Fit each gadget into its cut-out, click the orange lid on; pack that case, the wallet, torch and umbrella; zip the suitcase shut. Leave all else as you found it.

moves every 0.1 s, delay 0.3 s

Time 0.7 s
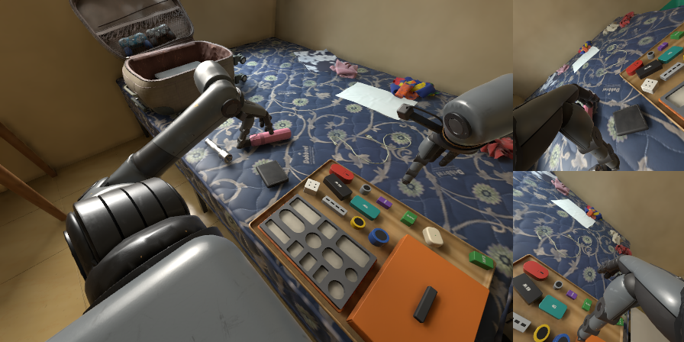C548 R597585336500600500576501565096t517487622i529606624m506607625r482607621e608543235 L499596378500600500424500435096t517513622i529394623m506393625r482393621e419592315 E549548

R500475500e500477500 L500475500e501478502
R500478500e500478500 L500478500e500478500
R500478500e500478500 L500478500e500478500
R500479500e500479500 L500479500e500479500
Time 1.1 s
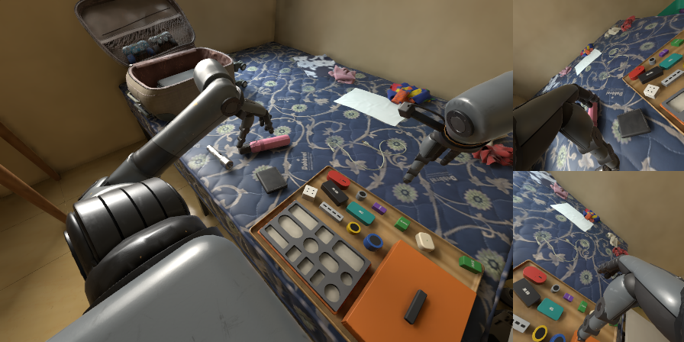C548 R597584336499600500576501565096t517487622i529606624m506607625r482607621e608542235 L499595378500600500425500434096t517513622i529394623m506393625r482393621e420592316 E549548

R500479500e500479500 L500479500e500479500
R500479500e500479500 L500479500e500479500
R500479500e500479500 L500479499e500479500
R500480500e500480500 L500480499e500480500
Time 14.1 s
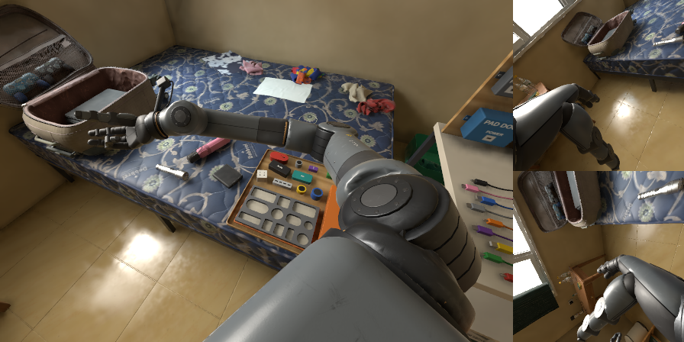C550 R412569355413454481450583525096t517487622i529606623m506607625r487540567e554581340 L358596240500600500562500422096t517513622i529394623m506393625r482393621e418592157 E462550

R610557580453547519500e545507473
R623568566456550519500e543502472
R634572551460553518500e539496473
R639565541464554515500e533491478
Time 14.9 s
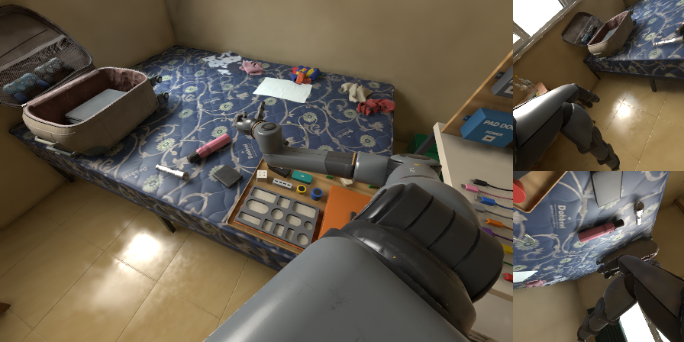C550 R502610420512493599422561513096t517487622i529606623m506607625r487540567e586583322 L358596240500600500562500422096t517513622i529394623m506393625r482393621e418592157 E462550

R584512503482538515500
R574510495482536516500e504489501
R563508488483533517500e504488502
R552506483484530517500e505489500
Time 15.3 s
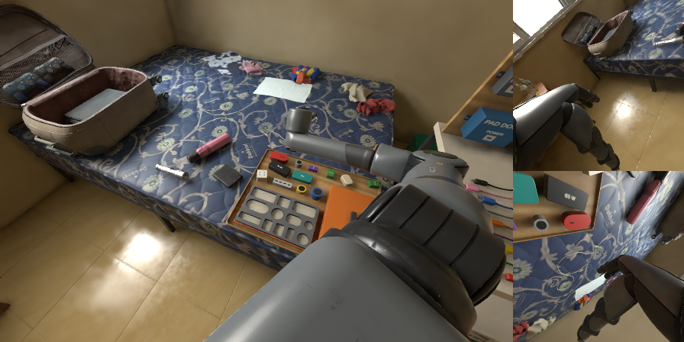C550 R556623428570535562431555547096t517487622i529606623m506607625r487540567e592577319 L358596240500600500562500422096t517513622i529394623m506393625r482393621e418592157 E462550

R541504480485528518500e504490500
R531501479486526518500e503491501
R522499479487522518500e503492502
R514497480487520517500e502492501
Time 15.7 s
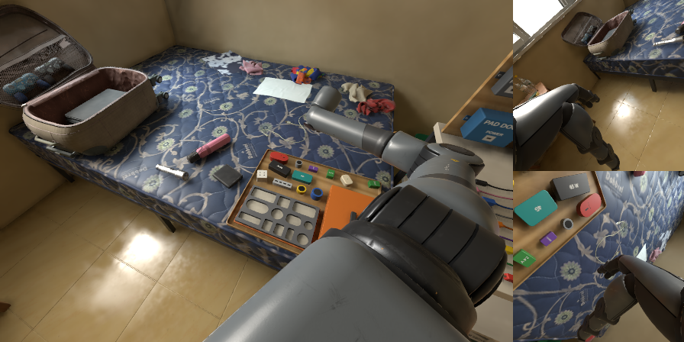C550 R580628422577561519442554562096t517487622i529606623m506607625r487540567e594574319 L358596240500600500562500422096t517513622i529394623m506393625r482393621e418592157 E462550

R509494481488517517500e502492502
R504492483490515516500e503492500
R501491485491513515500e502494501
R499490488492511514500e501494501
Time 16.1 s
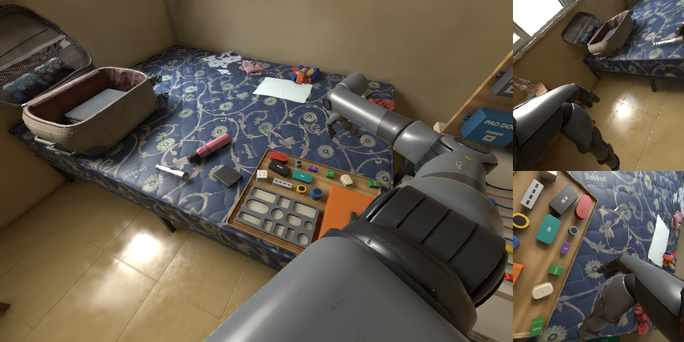C550 R590628410555580477452553570096t517487622i529606623m506607625r487540567e596569319 L358596240500600500562500422096t517513622i529394623m506393625r482393621e418592157 E462550

R497490490493509512500e501494501
R497490491494507510500e501496501
R497492493495505509500e501496500
R497493495496504508500e501495499
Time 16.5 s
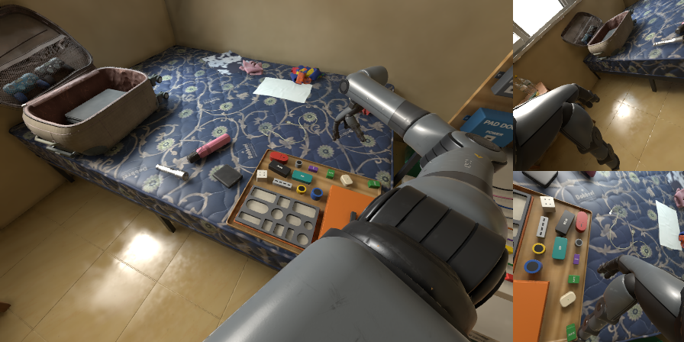C550 R590625404533586460453552571096t517487622i529606623m506607625r487540567e597567319 L358596240500600500562500422096t517513622i529394623m506393625r482393621e418592157 E462550

R498494496497503505500
R499496498499502503500
hold
hold
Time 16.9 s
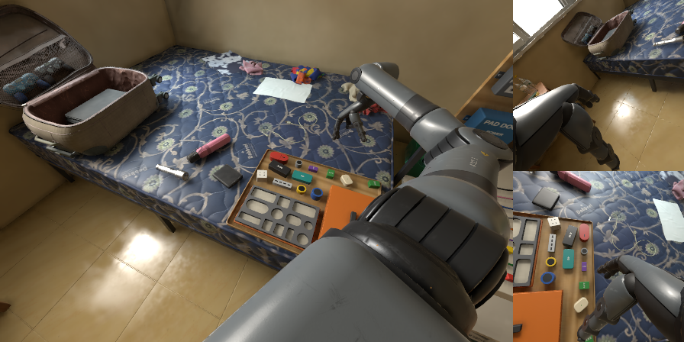C550 R588621400515585450452550572096t517487622i529606623m506607625r487540567e597565319 L358596240500600500562500422096t517513622i529394623m506393625r482393621e418592157 E462550

R500502499t500501500
R503512496504503501500t500506502i499494501m500494500
R507525493509506501500t500511502i499489501m500488500
R511538489514508501500t500514502i499489501m500488500
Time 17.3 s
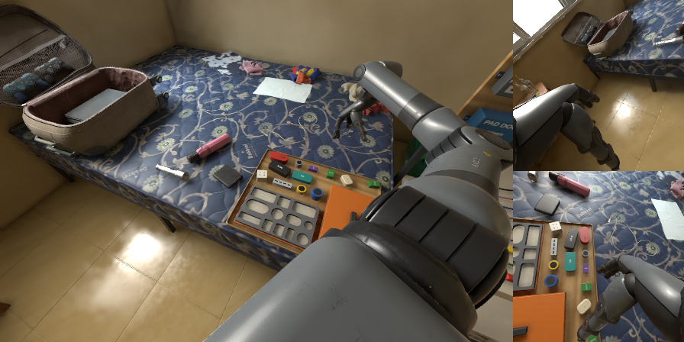C550 R588621399513586450452550572096t517487622i529606623m506607625r487540567e598565319 L358596240500600500562500422096t517513622i529394623m506393625r482393621e418592157 E462550

R513545487517510502500t500511500i499490500m500488500
R515548485519511502500t500502499i500495500m500495500
R515548485519511502500t500502499i500496500m500496500
R514548484519511502500t500502500
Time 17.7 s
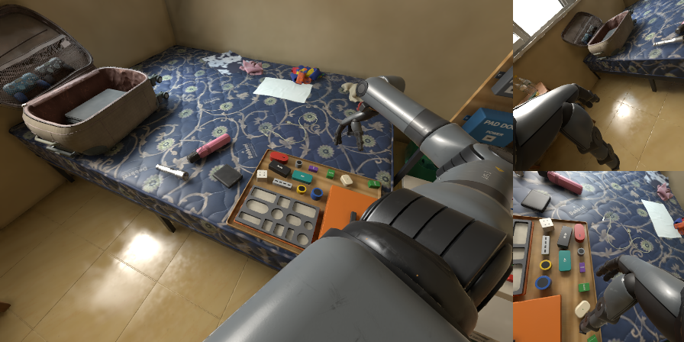C550 R591633396508593463458537583079t517500624i528595625m506595625r487540567e604573304 L358596240500600500562500422096t517513622i529394623m506393625r482393621e418592157 E462550

R512546485518510501500t500507501i500497500m500496500r500500498
R508538489513507501500t500501500i500499500m500499500r500500499
R504527495508504501500
R502515498i500501500r500500501
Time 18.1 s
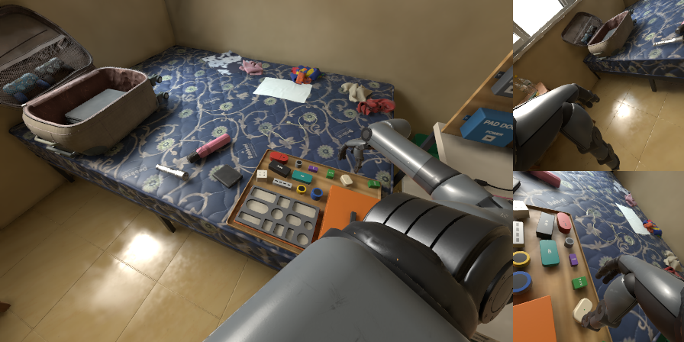C550 R597654391501599489473511596070t517503624i527590625m506590625r487540567e605586284 L358596240500600500562500422096t517513622i529394623m506393625r482393621e418592157 E462550

Rt500499500
R500500500
hold
hold
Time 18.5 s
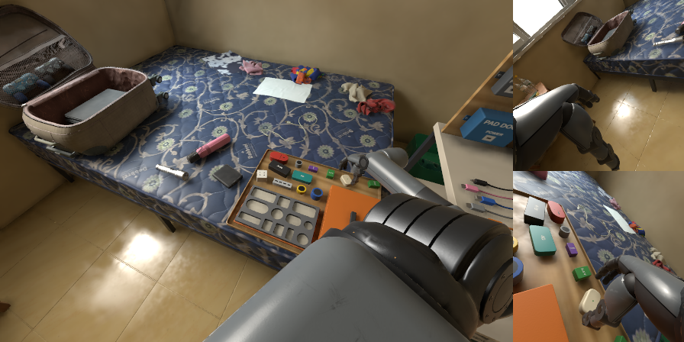C550 R599664389500600499478501598069t517504624i527589625m506589625r487540567e603590281 L358596240500600500562500422096t517513622i529394623m506393625r482393621e418592157 E462550

R504508500500502500500t500502500i500498500m500499500
R508517500t500504500m500498500r500500499
R506520500500502500500t500502500r500499500
R502518500t500504500i500498500m500498500r500500499
R500510500t500499500i500501500m500499500r500500501
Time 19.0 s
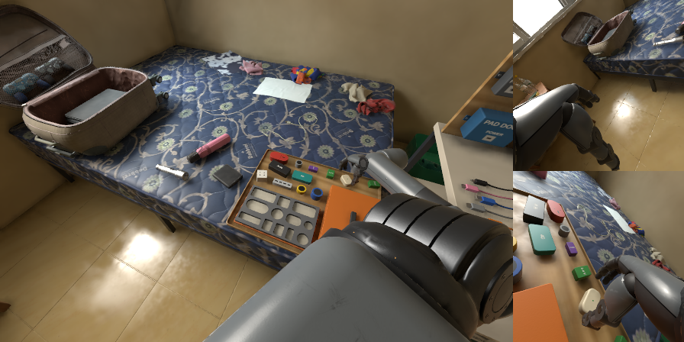C550 R600666389500600499480501598068t517504624i527588625m506589625r487540567e602592282 L358596240500600500562500422096t517513622i529394623m506393625r482393621e418592157 E462550

Ri500501500m500501500
Ri500501500m500501500
hold
R500501500t500503500i500498500m500497500
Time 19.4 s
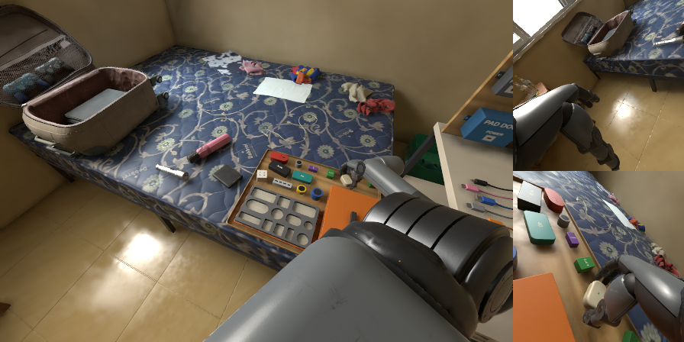C550 R601672389500600499481501598063t517507624i527587625m506587625r487540566e601594282 L358596240500600500562500422096t517513622i529394623m506393625r482393621e418592157 E462550

Rt500505500i500495500m500495500
Rm500495500
Rt500504500i500495500m500495500
Rt500504500i500495500m500495500
Rt500504500i500495500m500495500
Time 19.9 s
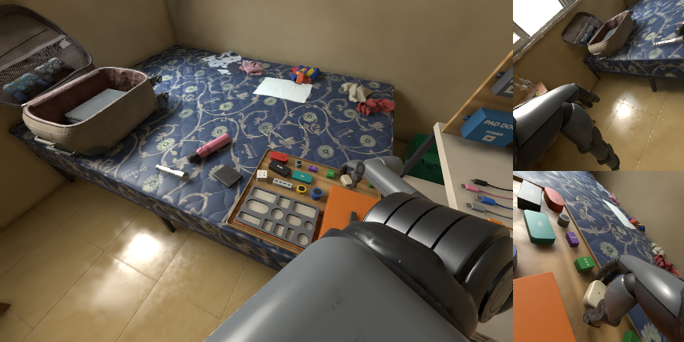C550 R601672389500600499481501598058t517510624i527584625m506584625r487540567e601594283 L358596240500600500562500422096t517513622i529394623m506393625r482393621e418592157 E462550

Rt500499500i500495500m500499500
Rt500503500i500499500m500499500r500500499
Rt500511499i500496500m500496499r500500497
Rt501519498i500494499m500492498
R500497500t501519498i499492499m500491498r500500497
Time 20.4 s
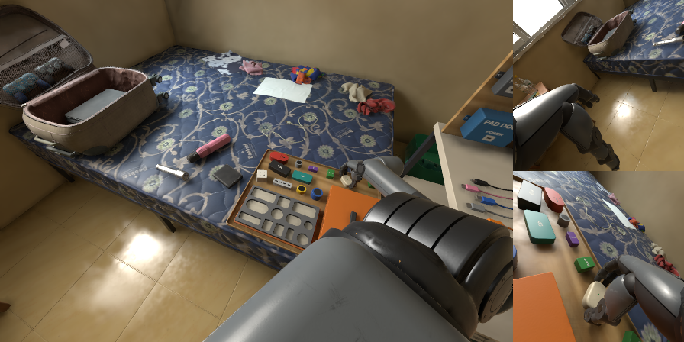C550 R601672389500600499481501598053t517510624i526579625m506580625r487540567e601594283 L358596240500600500562500422096t517513622i529394623m506393625r482393621e418592157 E462550

R500486500t502519498i499490499m500489498r500500497
R500475499t501519497r500500497
R496468497500498500500i499490499r500500497
R489468493500495500500r500500497
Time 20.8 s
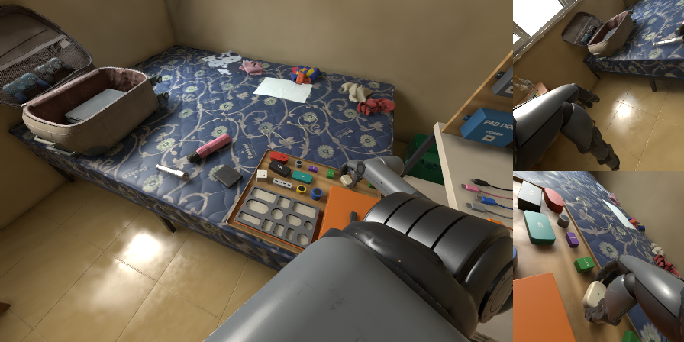C550 R601671389500600499481501598050t517513624i527579625m506580625r487540564e601594282 L358596240500600500562500422096t517513622i529394623m506393625r482393621e418592157 E462550

R476479483500490500500
R463492473500484500500r500501497
R456499468500481500500
R454500468499481501500
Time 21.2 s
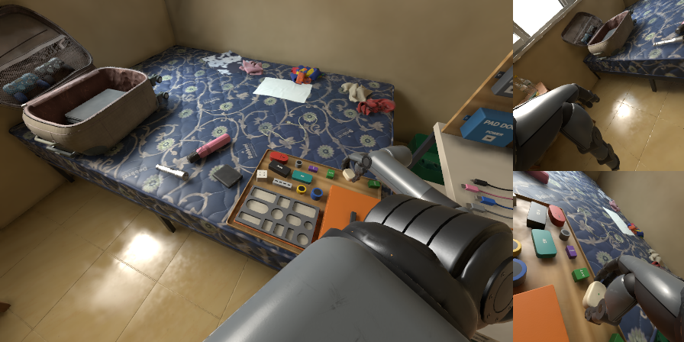C550 R596658385500600500473500596050t516513624i526579625m506579625r487540560e606587276 L358596240500600500562500422096t517513622i529394623m506393625r482393621e418592157 E462550

R455501468499481501500t502519498r500501499
R454501467499481501500
R455500467500481501500
R455500467500481501500
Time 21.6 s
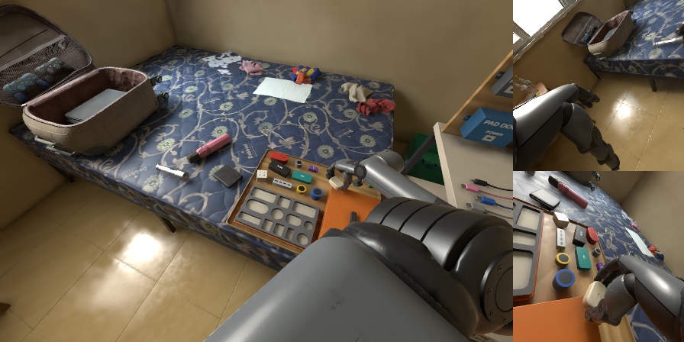C550 R576657371500600500447500585050t516513624i526579625m506579625r487541557e608584268 L358596240500600500562500422096t517513622i529394623m506393625r482393621e418592157 E462550

R455500468499481500500
R455500468499481500500
R455500468500481501500
R456501469500481501500
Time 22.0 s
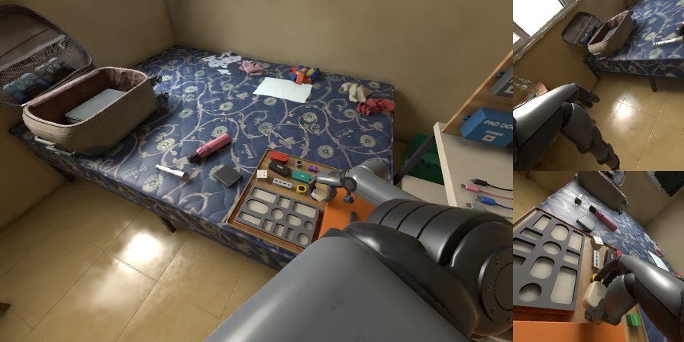C550 R557657357500600500425500567050t517513624i526579625m506579625r487542557e609581265 L358596240500600500562500422096t517513622i529394623m506393625r482393621e418592157 E462550

R463506474499484500500
R473512481499489500500
R485517490500494501500
R495519496
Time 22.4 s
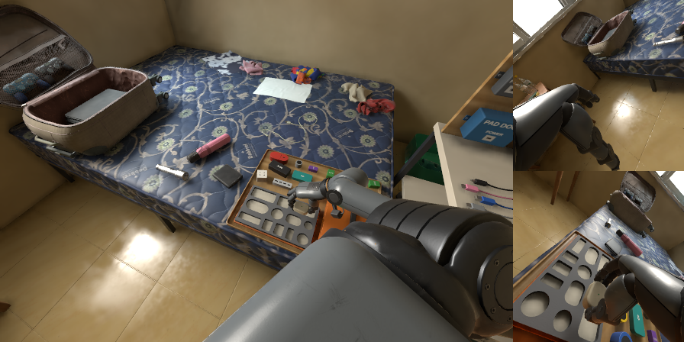C550 R538658344501600500410501544050t517513624i526579625m506579625r487542557e610580268 L358596240500600500562500422096t517513622i529394623m506393625r482393621e418592157 E462550

R499513499
hold
hold
hold
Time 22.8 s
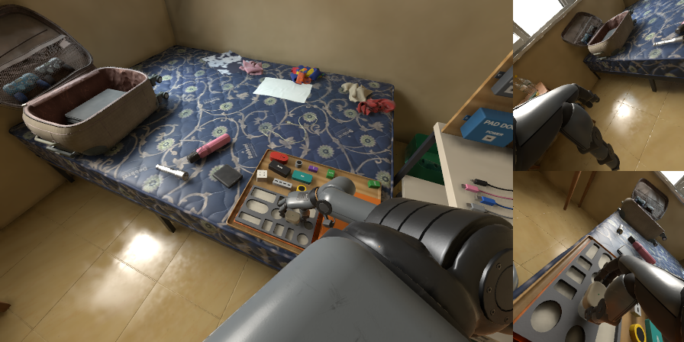C550 R534665341500600500408500539050t517513624i526579625m506579625r487542557e608584269 L358596240500600500562500422096t517513622i529394623m506393625r482393621e418592157 E462550

hold
R502500501t503520497r500501499
R504501501
R505502501500501500500
R504503501
R502504501
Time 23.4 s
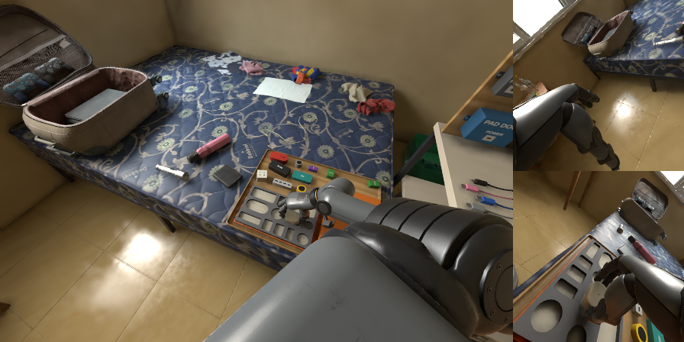C550 R534665341500600500408500539050t517513624i526579625m506579625r487542557e608583269 L358596240500600500562500422096t517513622i529394623m506393625r482393621e418592157 E462550

R501504500
R500505500
R499505500
R500505500
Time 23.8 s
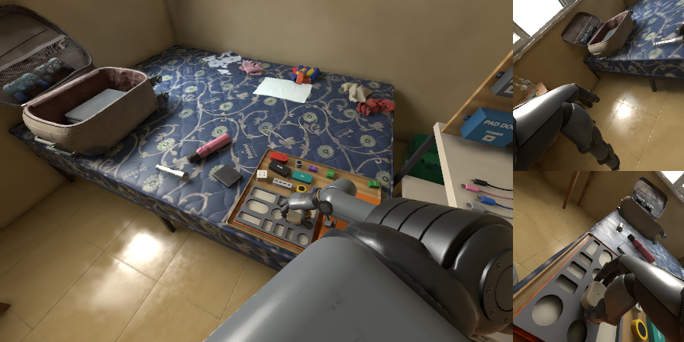C550 R536667341500600500408500540050t518513624i526579625m506579625r486543556e608583269 L358596240500600500562500422096t517513622i529394623m506393625r482393621e418592157 E462550

R500504500
R500502500t501520497
hold
hold
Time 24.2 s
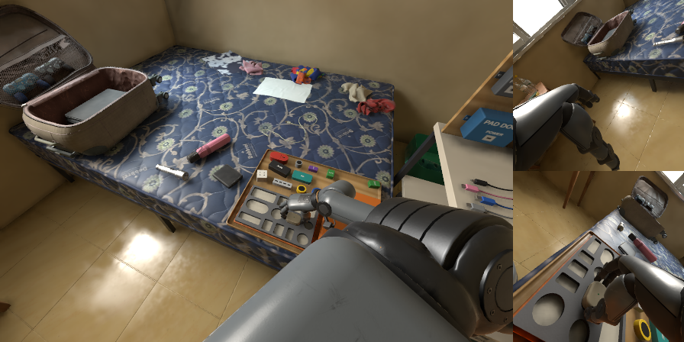C550 R536669341500600500408500540050t518513624i526579625m506579625r486543556e608584269 L358596240500600500562500422096t517513622i529394623m506393625r482393621e418592157 E462550

R500500500t500512499i500494499m500494499
R500501500t500502500i500499500m500499500
R500500500t500499500i500501500m500501500
Rt500499500i500502500m500502500
R500499500t501499500i500502500m500502500
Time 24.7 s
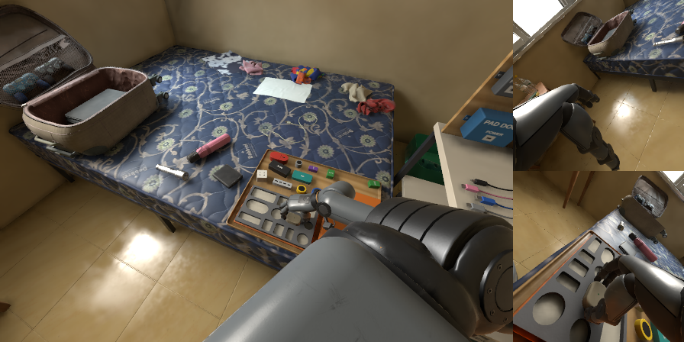C550 R536670341500600500408500540050t517513624i526579625m506579625r486543556e607585270 L358596240500600500562500422096t517513622i529394623m506393625r482393621e418592157 E462550

R500498500t501498500i500503500m500503500
R500497500t500495500i501506500m500506500r500499503
R500495500t499496500m500505500r500498506
R500485501t499498500i500503500r500498507
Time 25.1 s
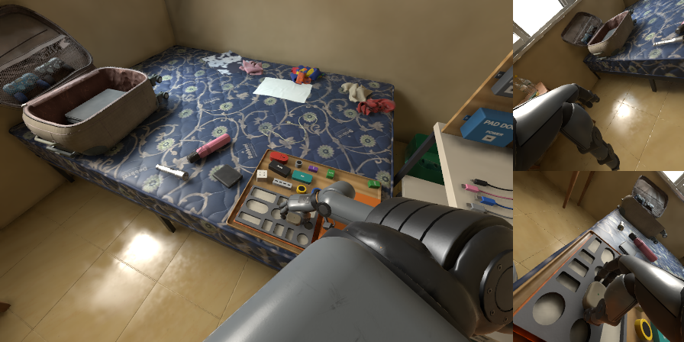C550 R536669341500600500408500540055t518510624i527581625m506581625r486543556e607584269 L358596240500600500562500422096t517513622i529394623m506393625r482393621e418592157 E462550

R498477505r500498506
R490479518500497500500r500499505
R482486532500494500500
R476493542500492500500
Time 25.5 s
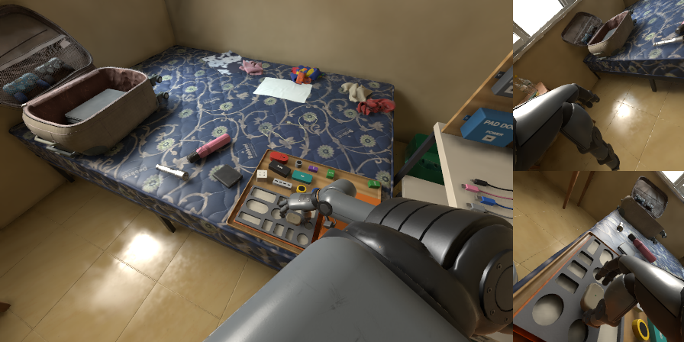C550 R536665342500600500408500540063t517507624i527587625m506587625r487541562e609582270 L358596240500600500562500422096t517513622i529394623m506393625r482393621e418592157 E462550

R474498546500491500500
R473499547500491500500
R473499547500491500500
R473499547500491500500
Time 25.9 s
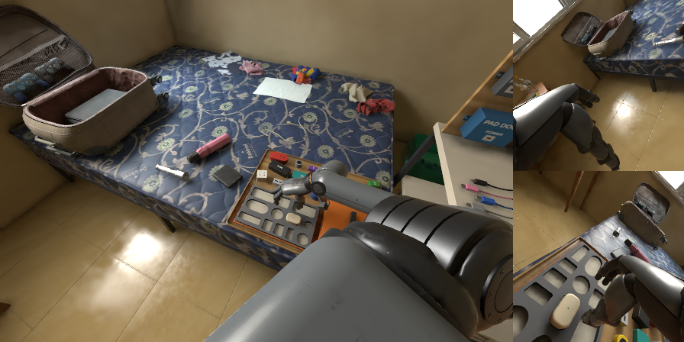C550 R528660356500600500405500531063t517507624i527587625m506587625r487540566e604585289 L358596240500600500562500422096t517513622i529394623m506393625r482393621e418592157 E462550

R474499547500491500500
R474499547501491500500
R474500545501492501500
R480503533500494501500
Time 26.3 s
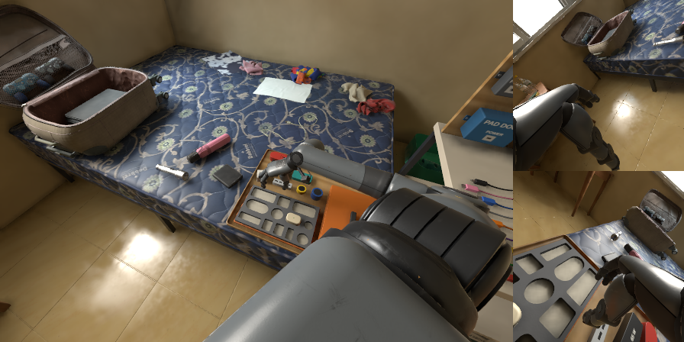C550 R516660377500600499402500517063t517507624i527587625m506587625r487540566e591590311 L358596240500600500562500422096t517513622i529394623m506393625r482393621e418592157 E462550

R488505520501496500500
R495504510
R498501503
hold
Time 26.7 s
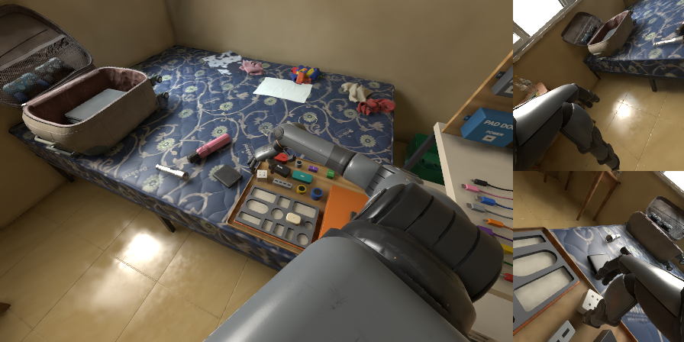C550 R507661392499600498400500507063t517507624i527587625m506587625r487540566e578592322 L358596240500600500562500422096t517513622i529394623m506393625r482393621e418592157 E462550

R500500500500500500500
R501500500
hold
hold
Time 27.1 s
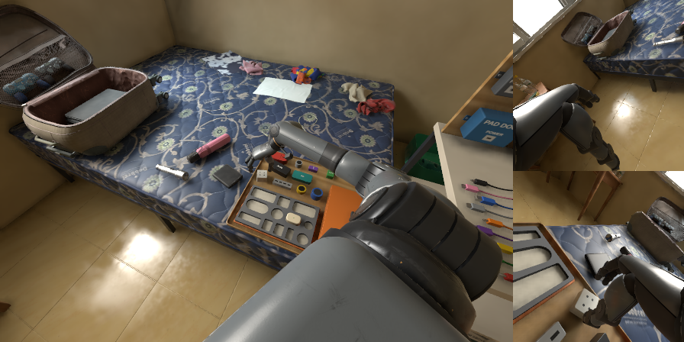C550 R505662395500600500400500505063t517507624i527587625m506587625r487540566e574593324 L358596240500600500562500422096t517513622i529394623m506393625r482393621e418592157 E462550

hold
R504508500t500504500i500496500m500496500
R507516500
R505519500t500500499i500501500m500499500
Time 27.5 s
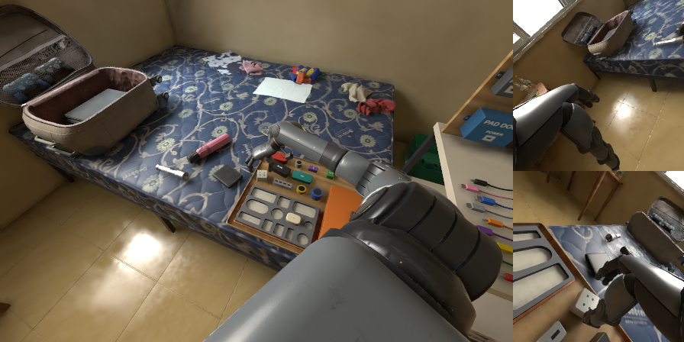C550 R505662395500600499400500505063t517507624i527587625m506587625r487540566e575593324 L358596240500600500562500422096t517513622i529394623m506393625r482393621e418592157 E462550

R502517501t500504500i500498500m500497500
R500511500t500501500i500499500m500499500
Rt500504500m500498500
Rt499500500m500501500
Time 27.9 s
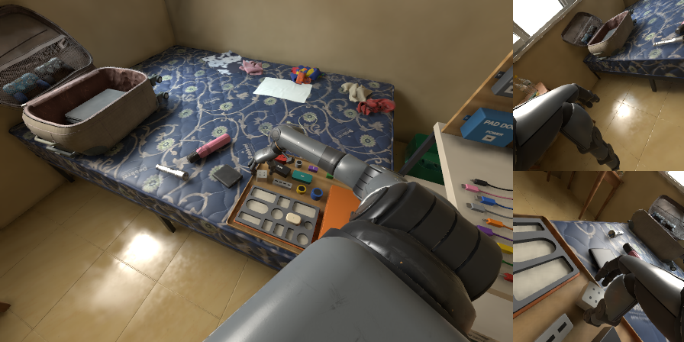C550 R507669395500600499400500505058t517509623i527585625m506584625r487540566e572595323 L358596240500600500562500422096t517513622i529394623m506393625r482393621e418592157 E462550

hold
Rt500502500i500498500m500497500
Rt500505500i500495500m500495500
Rm500495500
Rt500504500i500495500m500495500
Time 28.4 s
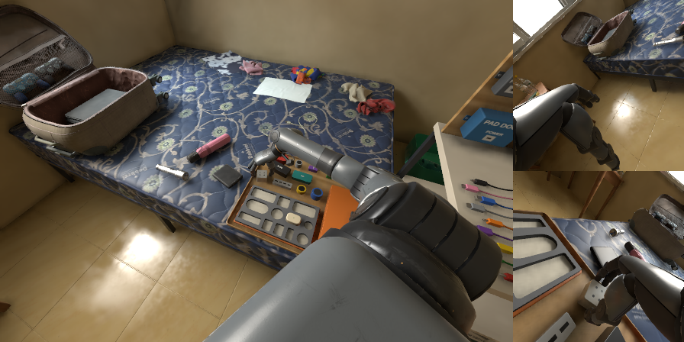C550 R507670395500600500400500505054t517512624i527583625m506583625r487540566e572595323 L358596240500600500562500422096t517513622i529394623m506393625r482393621e418592157 E462550

Rt500504500i499495500m500494500
Rt500504500i499495500m500494500
Rt500499500i499494500m500499500
Rt500506499i500497499m500497499
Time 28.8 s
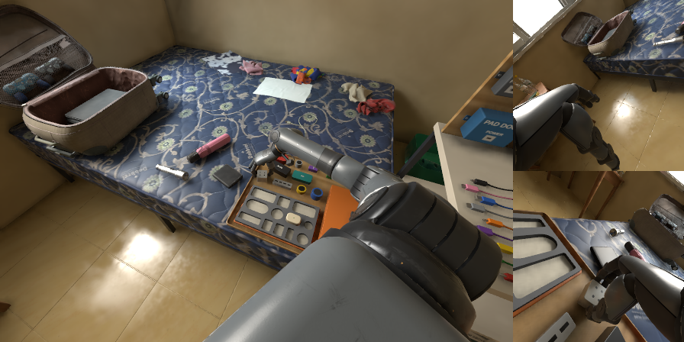C550 R507670395500600500400500505043t517516624i526577625m506576625r487540566e572595323 L358596240500600500562500422096t517513622i529394623m506393625r482393621e418592157 E462550

Rt501514498i500495499m500494498r500500497
Rt502521496i500493498m500492497
R500498500r500500497
R500487500t502520496i499490498m500490497r500500497
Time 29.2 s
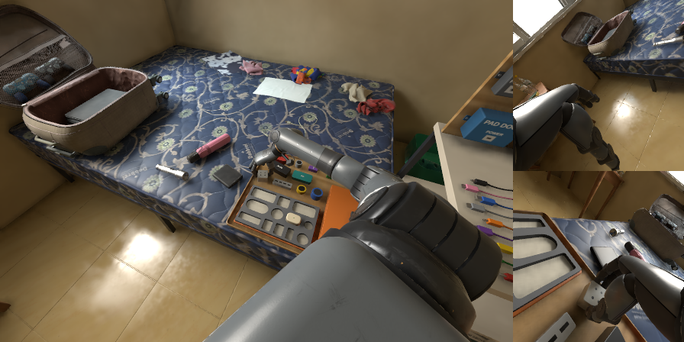C550 R507670395500600500400500505041t516517624i526574625m506574625r487540566e572595323 L358596240500600500562500422096t517513622i529394623m506393625r482393621e418592157 E462550

R501476499r500500497
R505473491500502500500r500500497
R511476481500505500500
R519486469500509500500r500501497
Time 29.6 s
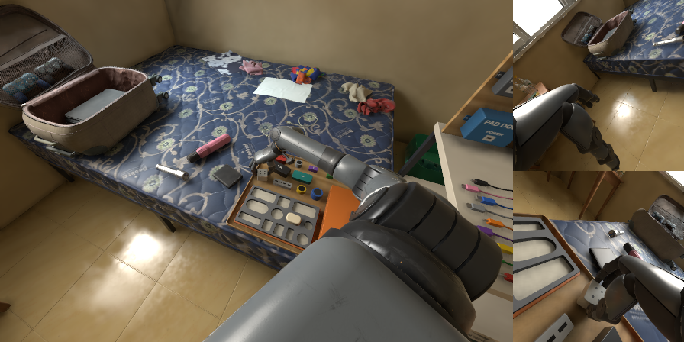C550 R508665395500600500400500506040t517518623i526575624m506574624r487540562e575594323 L358596240500600500562500422096t517513622i529394623m506393625r482393621e418592157 E462550

R524496459500512500500
R526500454499513500500
R526500455499513500500r500501499
R525501457500512500500
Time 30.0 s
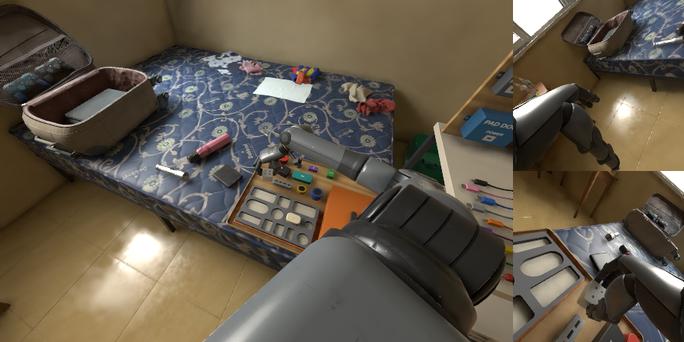C550 R515658382500600500402500518040t517518623i526574624m506574624r487541558e591589312 L358596240500600500562500422096t517513622i529394623m506393625r482393621e418592157 E462550

R523504461500511500500
R515510474499508500500r500501499
R507515488
R502512496
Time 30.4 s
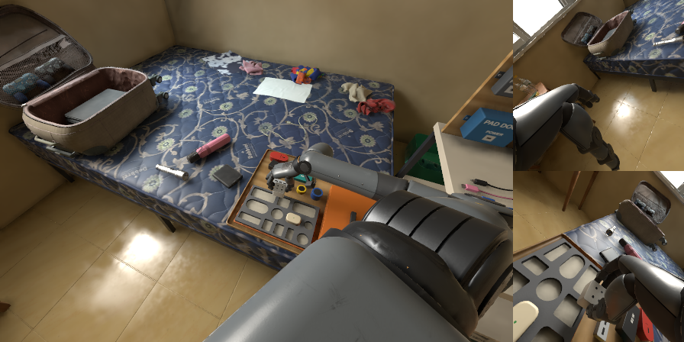C550 R526659364500600500407500536040t517518623i526574624m506574624r487542557e604584292 L358596240500600500562500422096t517513622i529394623m506393625r482393621e418592157 E462550

R500504499500500500500
hold
hold
hold
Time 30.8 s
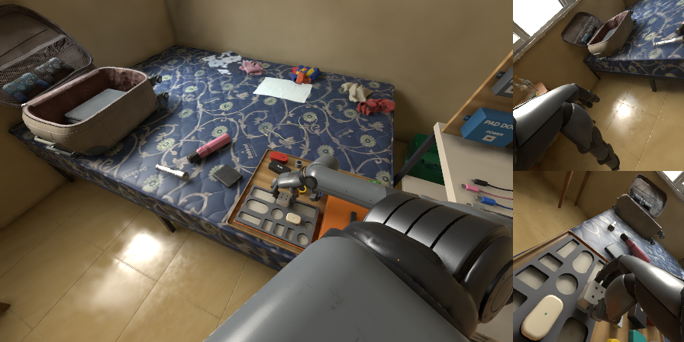C550 R528663360500600499408500539040t517518623i526574624m506574624r486543556e605586289 L358596240500600500562500422096t517513622i529394623m506393625r482393621e418592157 E462550

hold
R501501501500499500500
R502502502500498500500
R502503502
R501504501500499500500
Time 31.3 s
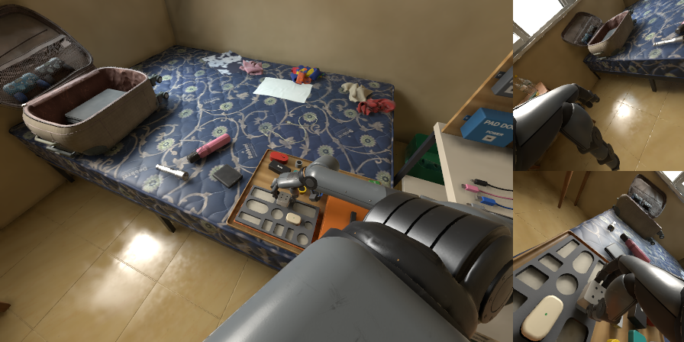C550 R528663360500600499408500539040t517518623i526574624m506574624r486543556e605586289 L358596240500600500562500422096t517513622i529394623m506393625r482393621e418592157 E462550

R500505500
R500505500
R500504500
R500504500
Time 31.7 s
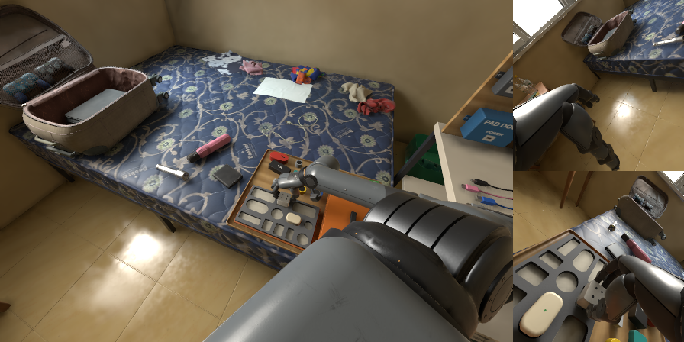C550 R528665361500600499407500537040t517518623i526574624m506574624r486543556e604586290 L358596240500600500562500422096t517513622i529394623m506393625r482393621e418592157 E462550

R500504500
R500504500
R500503500
hold
